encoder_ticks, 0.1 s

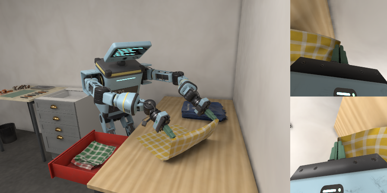R joints 110 13 -101 54 37 -42 -18, 815 -126 997, 87 0 -49, -49 0 -87, 1. L joints 111 24 -101 59 39 -38 -21, 815 212 996, 87 1 -49, 49 0 87, 2. Torso joints 440. Base. Camera 1403 -677 1448, -79 54 -29, 57 82 -5
3300,2197,904,2658,2468,1569,1841,1,3309,2319,893,2721,2489,1620,1806,2,440,0,0,2048

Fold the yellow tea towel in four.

3308,2214,907,2698,2472,1545,1845,0,3317,2335,894,2756,2496,1600,1806,0,440,0,0,2048
